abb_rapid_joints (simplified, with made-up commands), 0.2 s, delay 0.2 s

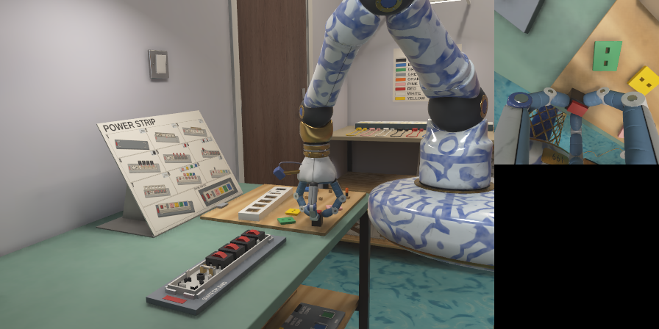R joints -75 48 -68 140 73 46 32, 342 80 27, 0 0 -100, 14 -99 0, 24, tips 0 -20 131, 18 9 132, -17 9 132. Torso joints 499. Base. Camera 10 1021 348, 47 -86 -19, -88 -47 -4
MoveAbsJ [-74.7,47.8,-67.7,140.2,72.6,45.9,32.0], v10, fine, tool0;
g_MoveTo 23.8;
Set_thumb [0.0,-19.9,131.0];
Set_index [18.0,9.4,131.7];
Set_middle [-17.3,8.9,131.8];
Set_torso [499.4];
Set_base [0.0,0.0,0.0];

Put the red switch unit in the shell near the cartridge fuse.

MoveAbsJ [-75.6,47.1,-68.9,140.2,71.1,46.3,33.1], v30, fine, tool0;
g_MoveTo 8.6;
Set_thumb [0.0,-13.4,127.3];
Set_index [5.8,3.6,124.2];
Set_middle [-5.8,3.3,124.3];
Set_base [0.2,-0.2,0.0];
